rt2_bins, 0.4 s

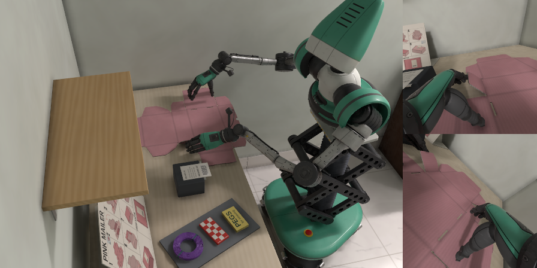R 533 -394 51, 14 6 -99, 96 23 15, 96, tips 15 -12 123, 21 106 124, 4 106 125, -13 107 122, -28 104 102. L 615 -80 30, 32 -48 -82, -95 -18 -26, 96, tips 17 12 123, 21 -106 124, 4 -106 125, -13 -107 122, -28 -104 102. Base. Camera 884 1207 1285, -16 -72 -67, -98 21 0

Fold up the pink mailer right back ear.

0 157 85 116 103 158 86 0 128 128 128 128 128 128 128 128 128 128 128 128 128 128 128 128 124 130 139 121 114 0 128 128 128 128 128 128 128 128 128 128 128 128 128 128 128 128 128 128
